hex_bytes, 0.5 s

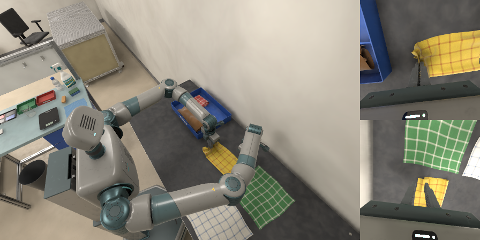R 252 1055 532, -5 100 -4, -82 -7 -57, 30. L 61 1112 665, 2 100 -2, 57 -3 -82, 3. Base. Camera 1150, -10 77 63, 99 13 0

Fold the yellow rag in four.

800800800800800800C4680C9664D383D7FD815FFF800800800
